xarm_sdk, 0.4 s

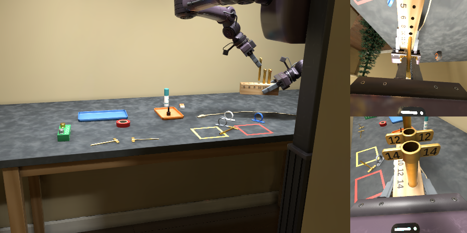R 434 -93 141, 29 80 -53, 94 -34 -1, 50. L 454 -61 263, -23 -62 -75, 94 -34 0, 9. Base. Camera -1085 796 543, 91 -27 -31, -27 -96 2
right.set_servo_cartesian([434.1, -93.5, 140.8, -179.4, -57.9, 69.5])
right.set_gripper_position(386)
left.set_servo_cartesian([453.5, -61.5, 263.0, -179.8, 41.4, 70.2])
left.set_gripper_position(69)
base.move(0.0, 0.0, 0.0)

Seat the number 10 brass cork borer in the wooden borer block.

right.set_servo_cartesian([433.7, -93.5, 141.8, -179.5, -58.0, 69.6])
right.set_gripper_position(308)
left.set_servo_cartesian([454.0, -62.1, 251.5, -179.9, 40.8, 70.1])
left.set_gripper_position(0)
base.move(0.0, 0.2, 0.0)
